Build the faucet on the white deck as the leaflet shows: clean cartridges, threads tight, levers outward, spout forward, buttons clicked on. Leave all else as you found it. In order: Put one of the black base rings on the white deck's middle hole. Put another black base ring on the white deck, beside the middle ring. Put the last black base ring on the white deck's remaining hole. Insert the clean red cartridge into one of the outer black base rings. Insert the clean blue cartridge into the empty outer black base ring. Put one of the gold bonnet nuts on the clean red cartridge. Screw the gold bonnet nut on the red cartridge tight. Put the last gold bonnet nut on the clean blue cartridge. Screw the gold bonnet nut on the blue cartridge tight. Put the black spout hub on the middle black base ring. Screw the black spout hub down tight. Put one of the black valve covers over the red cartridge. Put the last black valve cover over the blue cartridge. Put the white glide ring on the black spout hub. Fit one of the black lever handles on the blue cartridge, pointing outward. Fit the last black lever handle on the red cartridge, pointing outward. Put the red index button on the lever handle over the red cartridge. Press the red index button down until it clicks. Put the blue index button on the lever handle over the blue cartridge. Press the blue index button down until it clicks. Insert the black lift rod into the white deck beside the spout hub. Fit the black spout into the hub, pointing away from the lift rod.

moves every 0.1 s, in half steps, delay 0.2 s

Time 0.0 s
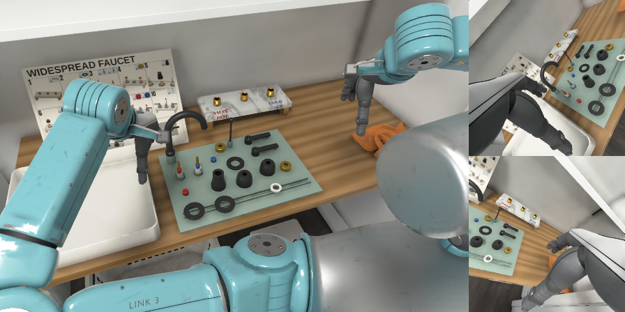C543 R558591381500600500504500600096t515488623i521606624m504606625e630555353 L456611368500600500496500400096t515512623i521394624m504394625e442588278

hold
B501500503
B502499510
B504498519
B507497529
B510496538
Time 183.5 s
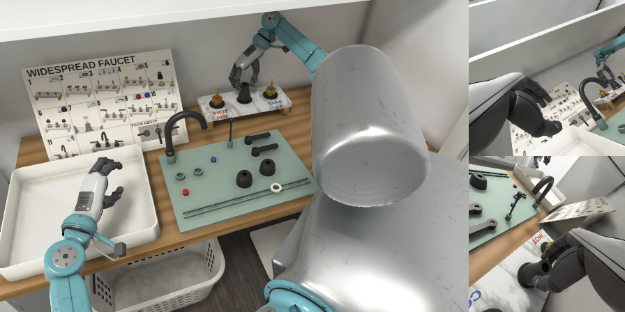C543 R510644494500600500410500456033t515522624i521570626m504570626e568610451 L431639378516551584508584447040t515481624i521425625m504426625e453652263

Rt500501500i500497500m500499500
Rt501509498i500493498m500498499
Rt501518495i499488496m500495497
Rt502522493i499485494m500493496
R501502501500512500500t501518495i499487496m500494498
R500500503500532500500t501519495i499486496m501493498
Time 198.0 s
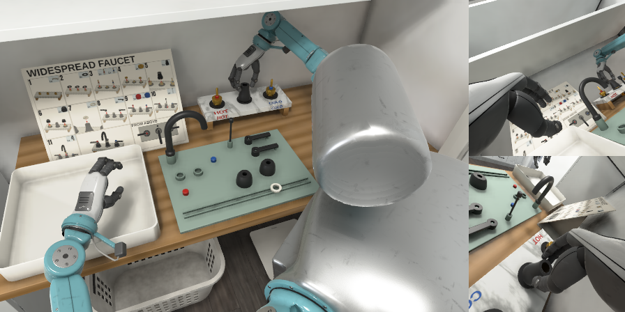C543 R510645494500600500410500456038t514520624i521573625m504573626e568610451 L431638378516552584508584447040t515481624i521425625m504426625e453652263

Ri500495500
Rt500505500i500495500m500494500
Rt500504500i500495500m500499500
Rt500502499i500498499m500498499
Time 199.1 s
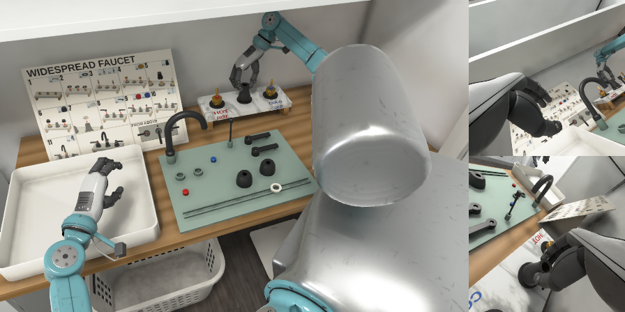C543 R510645494500600500409500460025t516526624i521566625m504567625e570611452 L431639378516551584508584447040t515481624i521425625m504426625e453652263

R499500501500600500500
R499500501500604500500
R497500500500606503500
R499502501500608503500
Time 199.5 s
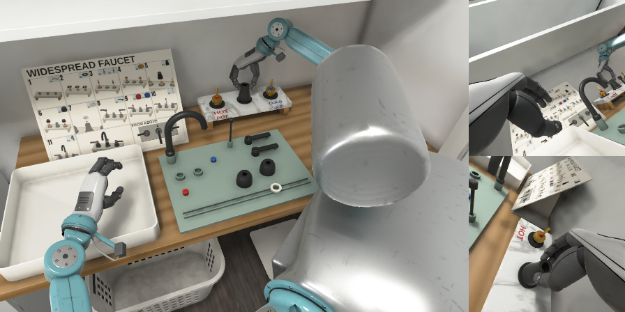C543 R509645494501600500401501515025t515527624i521566625m504567625e588614453 L431638378516551584508584447040t515481624i521425625m504426625e453652263

R499500501501608501500
R499500501500608500500e455496505
R499500501500608500500
R499500501500606500500
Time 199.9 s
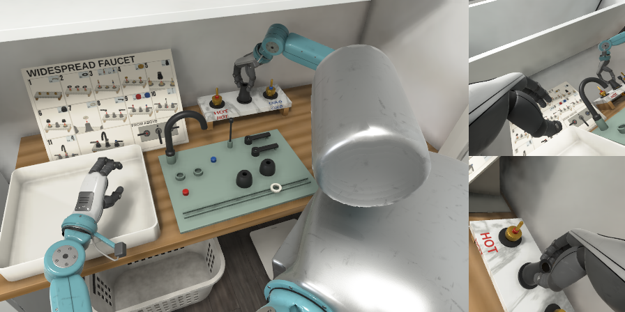C543 R509645494500600500432500573025t515527624i522566625m504567625e591614452 L431638378516551584508584447040t515481624i521425625m504426625e453652263

R499500501500602500500
R499500501500592500500
R500500500499562499500
R500500500499528499500
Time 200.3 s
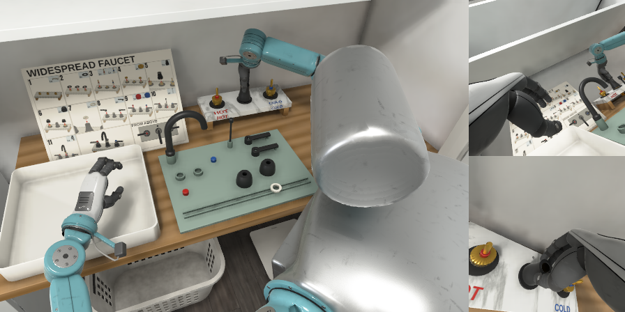C543 R509645495499600500510500599025t515527624i522566625m504567625e576614452 L431639378516552584508584447040t515481624i521425625m504426625e453652263

hold
hold
Rt503519495i499489497m501492497
R499500499500496500500t501508498i499495499m500496499
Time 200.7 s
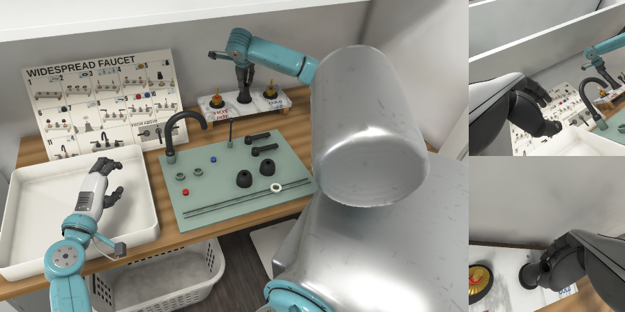C543 R509645495500600500538500593025t514527624i522565625m504567625e567614451 L431639378516552584508584447040t515481624i521425625m504426625e453652263

R500500497500484500500t500499500i500501500m499500500e517494503
R500500497500468500500t500499500m500501500
R500500497500438500500t500498500i500501500m500502500
R500502497500410500500t499498500i500501500m500502500
R501502499500396500500t499496500i500503500m500504500
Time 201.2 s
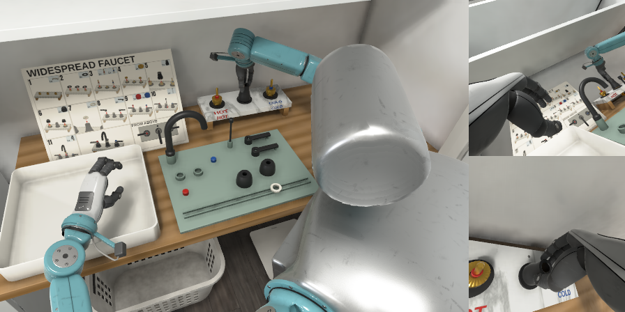C543 R509645495500600500527500596028t515525624i521568625m503569626e571613452 L431638378516551584508584447040t515481624i521425625m504426625e453652263

R503500497499392501500
R503500497499390501500t500498500i500503500
R503498500499392501500e544492496
R504498501499394501500t501499500
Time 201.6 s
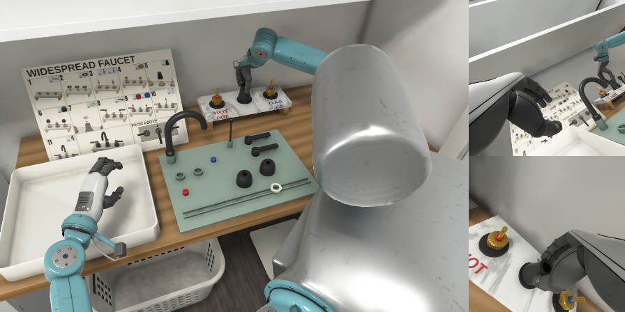C543 R509645494501600500458500591035t514522624i522571625m504573626e588614452 L431639378516551584508584447040t515481624i521425625m504426625e453652263

R503498503499396501500i500501500
R503500503500396500500
R501500501501398501500
R500500500501406501500
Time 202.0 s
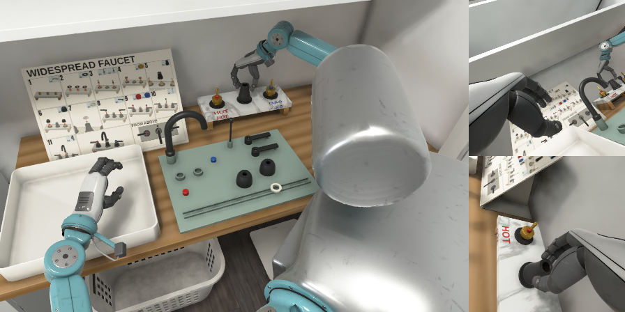C543 R509645494501600500410501544037t515521624i521572625m504573626e592614452 L431639378516551584508584447040t515481624i521425625m504426625e453652263

R500500500500418500500
R500500500500438500500
R501500499501468499500
R503500500501490499500
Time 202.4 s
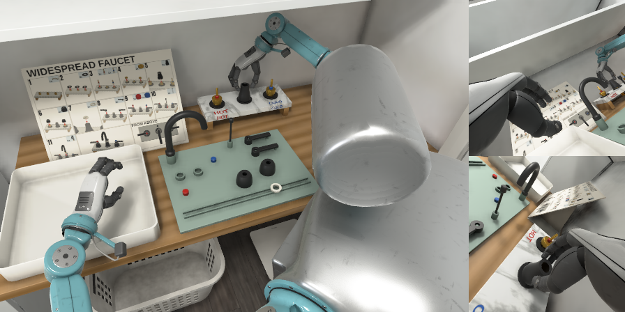C543 R510645495500600500405500469038t515521624i522573625m504573626e575612452 L431639378516552584508584447040t515481624i521425625m504426625e453652263

hold
hold
hold
Rt500504500i500495500m501494499
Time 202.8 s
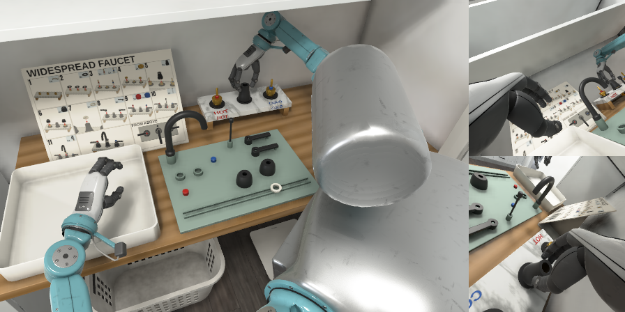C543 R510645494500600500410499456038t515521624i522573625m504573626e569610452 L431638378516552584508584447040t515481624i521425625m504426625e453652263

hold
Ri500495500m500494500
Rt500503500i500495500m500495500
Rt500498500i500495500m500501500
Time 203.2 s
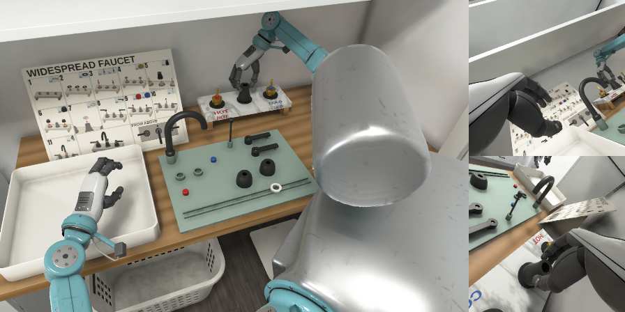C543 R510645494500600500410500456031t515523624i522569625m504569625e569610452 L431639378516551584508584447040t515481624i521425625m504426625e453652263

Rt500502500i499498499m500499499
Rt501511498i499494498m500496498
Rt501516497i499490497m500494498
R501500501500510500500
R501500501500528500500i500489497m500493498
R501502501500552500500t501515496
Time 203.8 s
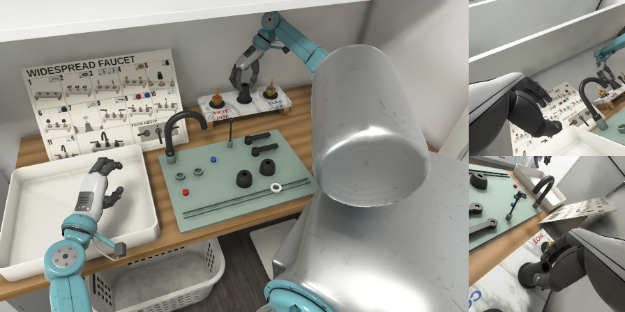C543 R510645494500600500410500456027t515525624i521566625m504567625e569610452 L431639378516551584508584447040t515481624i521425625m504426625e453652263

R500502500500578500500t501517495i499487496m500492498e597516506
R500500500500594500500t502520494i499485496m501491498
R500502500500600500500m501491497
R499502501499602501500
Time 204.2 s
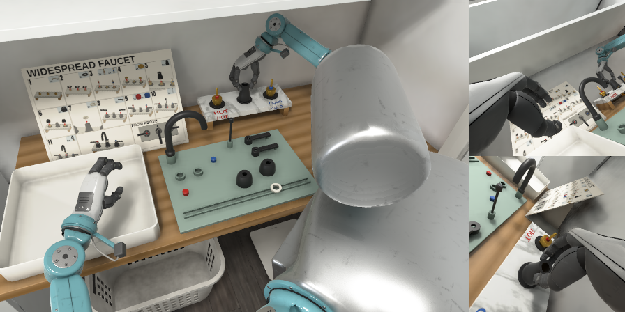C543 R509645494501600500401501489025t515526624i522566625m504567625e582614453 L431639377516551584508584447040t515481624i521425625m504426625e453652263

R499502501500606503500i498486495
R499502501501608501500
R499502501500608500500
R499502501500608500500e443496505
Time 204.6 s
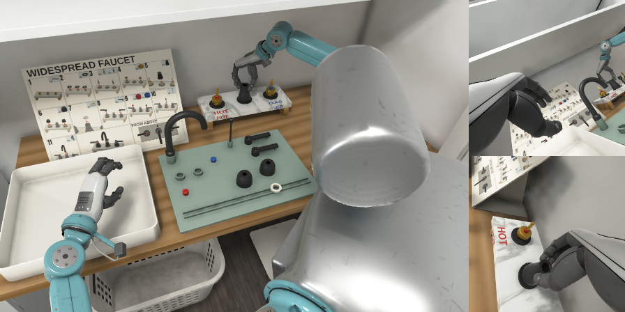C543 R509645494500600500419500558025t515526624i522565625m504567625e593613452 L431639378516551584508584447040t515481624i521425625m504426625e453652263

R500502503500608500500
R500502503501606499500
R501502501500598497500
R500500500500580497500
